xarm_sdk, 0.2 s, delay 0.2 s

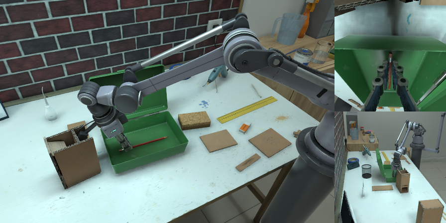R 568 71 28, -25 -21 -95, 66 -75 -1, 7. Camera 299 532 617, 22 -73 -65, -95 -31 3
arm.set_servo_cartesian([568.1, 70.6, 28.4, -179.5, 18.9, 41.5])
arm.set_gripper_position(55)

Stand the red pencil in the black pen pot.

arm.set_servo_cartesian([556.0, 43.2, 114.9, -179.5, 18.8, 41.4])
arm.set_gripper_position(3)
